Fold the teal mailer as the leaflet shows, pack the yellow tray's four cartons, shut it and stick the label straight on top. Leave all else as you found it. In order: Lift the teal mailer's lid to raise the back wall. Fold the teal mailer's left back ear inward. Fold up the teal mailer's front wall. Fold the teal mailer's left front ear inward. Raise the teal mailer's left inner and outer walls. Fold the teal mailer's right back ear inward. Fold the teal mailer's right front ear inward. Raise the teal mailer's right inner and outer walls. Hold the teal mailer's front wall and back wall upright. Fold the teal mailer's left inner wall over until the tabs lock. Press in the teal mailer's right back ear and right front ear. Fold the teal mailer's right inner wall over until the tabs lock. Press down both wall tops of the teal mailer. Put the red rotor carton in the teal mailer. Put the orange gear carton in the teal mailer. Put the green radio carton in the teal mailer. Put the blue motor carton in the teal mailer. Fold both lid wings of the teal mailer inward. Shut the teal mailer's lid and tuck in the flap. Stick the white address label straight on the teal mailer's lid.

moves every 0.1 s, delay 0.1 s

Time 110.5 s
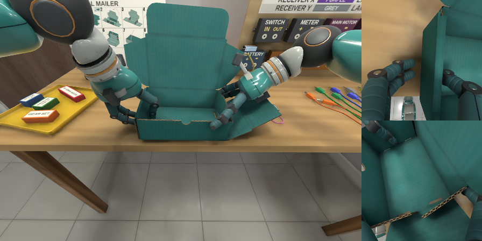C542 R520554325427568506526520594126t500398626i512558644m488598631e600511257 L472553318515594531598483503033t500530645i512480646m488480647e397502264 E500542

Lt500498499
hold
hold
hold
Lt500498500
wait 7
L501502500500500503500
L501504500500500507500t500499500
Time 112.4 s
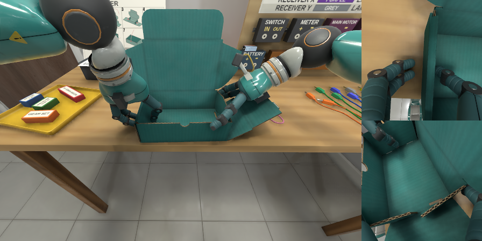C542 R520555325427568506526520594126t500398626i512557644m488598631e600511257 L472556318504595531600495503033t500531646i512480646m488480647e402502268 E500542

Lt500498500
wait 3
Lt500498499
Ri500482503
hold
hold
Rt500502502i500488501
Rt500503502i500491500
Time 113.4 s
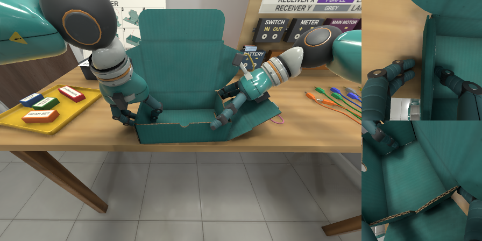C542 R521554325427568507527519594126t500398625i512551646m488598631e600511257 L472556318504595531600495503032t500530645i512480646m488480647e402502268 E500542

Rt500503503
Lt500499500
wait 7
Lt500499500
hold
hold
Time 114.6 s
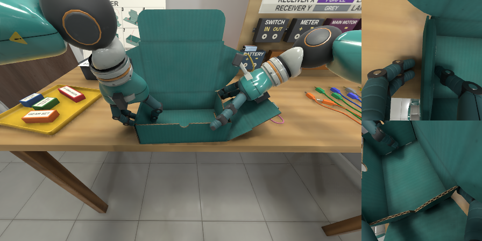C542 R520554325427568506527520594126t500398626i512551646m488598631e600511257 L472556318504595531600495503033t500531645i512480646m488480647e402502268 E500542

hold
hold
hold
hold
hold
hold
hold
hold
hold
hold
hold
hold
Lt500498500
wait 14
Lt500499499
hold
hold
hold
hold
hold
Lt500498500
hold
hold
hold
Lt500498500
hold
hold
hold
hold
hold
hold
hold
hold
hold
Lt500499500
hold
hold
hold
hold
hold
hold
hold
Lt500498500
Rt500501500i500511500
Rt500501500i500514499
Rt500499500i500515498
Rt500499500i500514497
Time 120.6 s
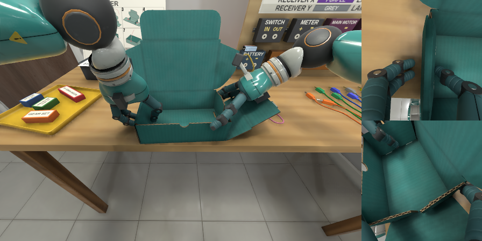C542 R521555324427568506527520594126t500398626i512561646m488598631e600511257 L472556318504595531600495503033t500530646i512480646m488480647e402502268 E500542

Ri500505499
Ri500497501
Ri500492502
hold
Lt500499499
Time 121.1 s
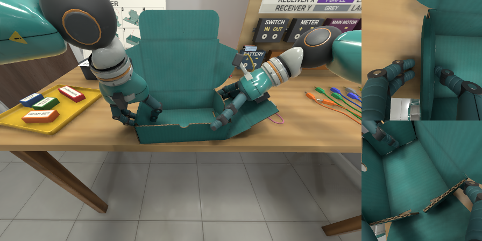C542 R521555325427568506526520594126t500397625i512563646m488598631e600511257 L472556318504595531600495503032t500530646i512480646m488480647e402502268 E500542

hold
hold
Ri500498501
Ri500496501
Ri500495501 Lt500499500
Ri500495501
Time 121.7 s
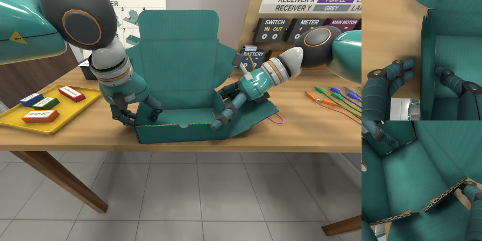C542 R520555325427568506526520594126t500397625i512562646m488598631e600511257 L472556318504595531600495503033t500530645i512480646m488480647e402502268 E500542

Ri500494501
Lt500500501
hold
Ri500496500
hold
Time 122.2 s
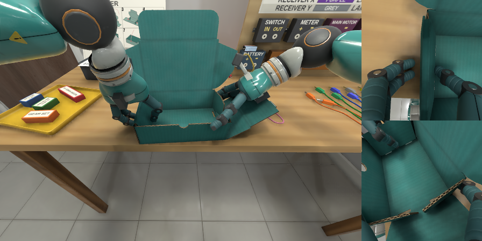C542 R520555325427568506526520594126t500397625i512560647m488598631e600511257 L472556318504595531600495503033t500531646i512480646m488480647e402502268 E500542

hold
Lt500499499
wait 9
Lt500498500
hold
hold
hold
hold
hold
hold
Lt500499500i500505500m500505500
L501500500t500499500
Lt500499500m500506500
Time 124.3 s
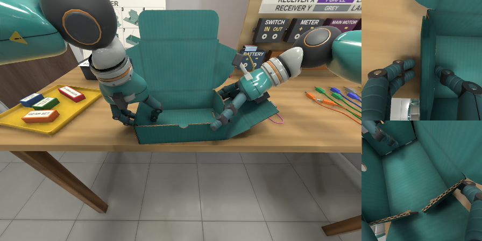C542 R520555325427568506527520594126t500397625i512560646m488598631e600511257 L472556318504595531600495503030t500530646i512483647m488483647e402502268 E500542

L501501500t500500499i500505500m500506500
L501501500t500501500i500505500m500506500
L502501500t500501500i500505500m500506500
Li500505500m500506500
Li500501500m500502499
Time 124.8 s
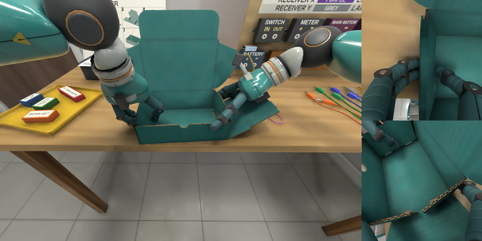C542 R521555325427568506527520594126t500397625i512560646m488598631e600511257 L473556318504595531600495503025t500531645i512489647m488490648e403502268 E500542

Lt500496499i500502499m500503498
Lt500492498i500504498m500505497
Lt500490498i500506497m500507497
Lt500491498i500506497m500508497
Li500507498m500509497
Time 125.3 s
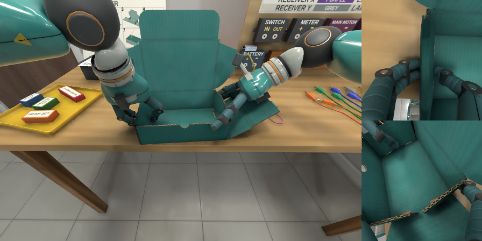C542 R521555325427568506526520594126t500397625i512560646m488598631e600511257 L473556318504595531600495503018t500526644i512491646m488491646e403502268 E500542

Lt500494499i500507498
Lt500494499
Ri500502501 Lt500493499i500506498m500507498
Ri500503501
Ri500503501 Lt500493498i500506498m500507498
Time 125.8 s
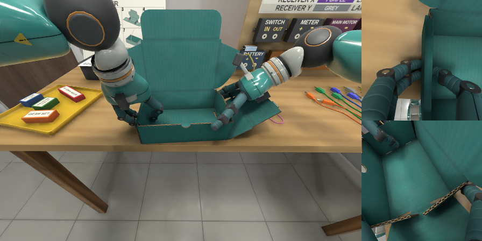C542 R521554325427568506526520594126t500397625i512562647m488598631e600511257 L473556318504595531600495503014t500525645i512494645m488494646e403502268 E500542

Lt500492498m500507498
Ri500498501 Lt500490497i500507498m500509497
Ri500495500 L499500500t500484495i500511496m500512495
Ri500492499 L498500500t500484494i500511495m500513494
Ri500494499 Lt500483494i500512495m500513494
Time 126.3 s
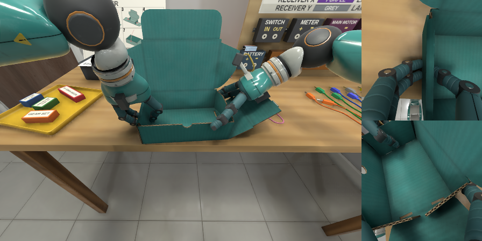C542 R521554325427568506526520594126t500397625i512561647m488598631e600511257 L472556318504595531600495503010t500523645i512496645m488497646e402502268 E500542

Ri500493499 L499500500
Ri500495500 L498500500
Ri500496501 L498501500i500510496
Ri500498502
hold
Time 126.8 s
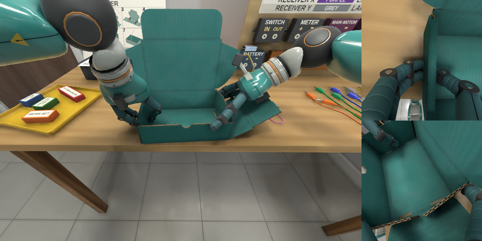C542 R520555325427568506526520594126t500396625i512560646m488598631e600511257 L472556318504595531600495503008t500523645i512497645m488498645e402502268 E500542

L499500500
hold
Ri500502500
hold
Ri500503499 L499499500
hold
Ri500500499
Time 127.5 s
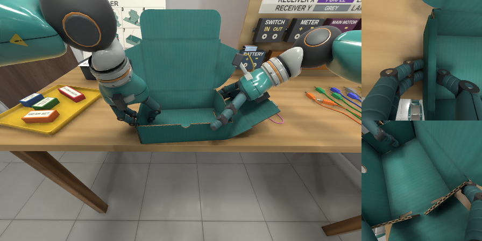C542 R521555325427568506526520594126t500397625i512563646m488598631e600511257 L471556318504595531600495503008t500523645i512497645m488498645e402502268 E500542

Ri500498500
hold
Ri500496501 Lt500483494i500509496m500510496
R505492502i500498501m500491505
R514479505m500488508
R524470506m500488508
R533471505t500501500m500490507
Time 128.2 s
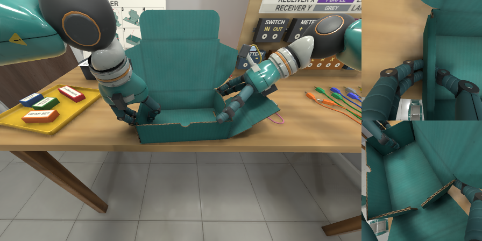C542 R526547326427568506527520594126t500397626i512561647m488589638e604507257 L471556318504595531600495503008t500523645i512497646m488497646e402502268 E500542

R537473505m500487508
R538473505m500487507
R529474497504496499500m500487505
R510479484511488497500m500488503
R494483477516483495500m500489501
